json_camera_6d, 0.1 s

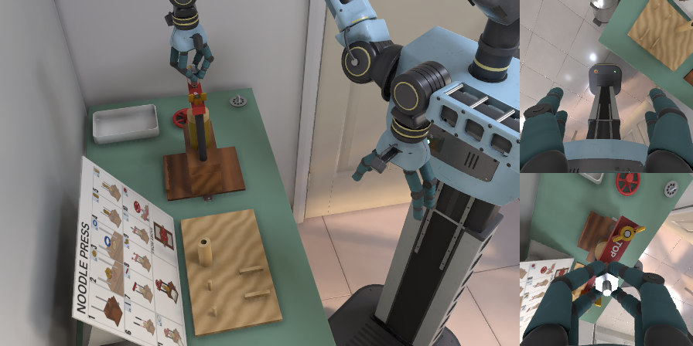R -167 -251 1275, 2 70 71, 78 -46 43, 4, tips 20 -10 130, 19 10 129, -19 9 130, -19 -10 130. L 241 28 923, -1 71 71, -70 -50 50, 112, tips 19 66 131, 19 -66 131, -19 -66 131, -19 66 131. Base. Camera 1083, 1 -71 -71
{"right": {"position": [-0.167, -0.251, 1.275], "rotation": [-0.627, -0.546, 0.556, 0.779, -0.460, 0.426], "gripper": 0.004, "thumb": [0.020, -0.010, 0.130], "index": [0.019, 0.010, 0.129], "middle": [-0.019, 0.009, 0.130], "ring": [-0.019, -0.010, 0.130]}, "left": {"position": [0.241, 0.028, 0.923], "rotation": [-0.710, 0.495, -0.501, -0.704, -0.505, 0.500], "gripper": 0.112, "thumb": [0.019, 0.066, 0.131], "index": [0.019, -0.066, 0.131], "middle": [-0.019, -0.066, 0.131], "ring": [-0.019, 0.066, 0.131]}, "base": [0.000, 0.000, 0.000]}

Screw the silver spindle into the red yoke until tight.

{"right": {"position": [-0.167, -0.253, 1.275], "rotation": [-0.633, -0.543, 0.552, 0.774, -0.466, 0.428], "gripper": 0.028, "thumb": [0.019, -0.022, 0.131], "index": [0.019, 0.021, 0.132], "middle": [-0.019, 0.023, 0.131], "ring": [-0.019, -0.023, 0.132]}, "left": {"position": [0.241, 0.028, 0.923], "rotation": [-0.710, 0.495, -0.500, -0.704, -0.505, 0.500], "gripper": 0.112, "thumb": [0.019, 0.066, 0.131], "index": [0.019, -0.066, 0.131], "middle": [-0.019, -0.066, 0.131], "ring": [-0.019, 0.066, 0.131]}, "base": [0.000, 0.000, 0.000]}
